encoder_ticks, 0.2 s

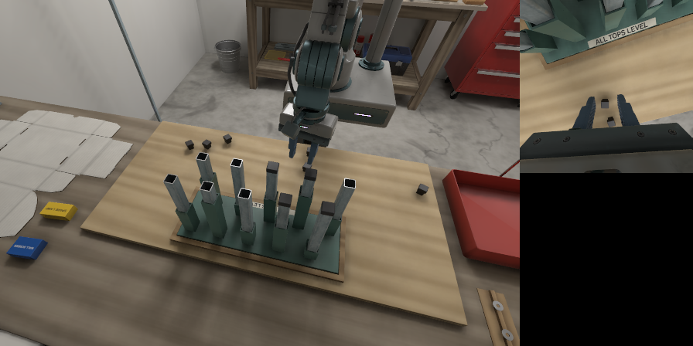R joints 8 20 4 124 -2 36 10, 457 -34 129, -1 0 -100, -22 -98 0, 36. Torso joints 570. Base. Camera 873 -30 559, -61 -16 -77, -24 97 -1
2139,2275,2090,3463,2024,2459,2158,36,570,0,0,2048

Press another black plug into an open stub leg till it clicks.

2107,2305,2075,3558,2025,2334,2222,36,570,0,0,2048
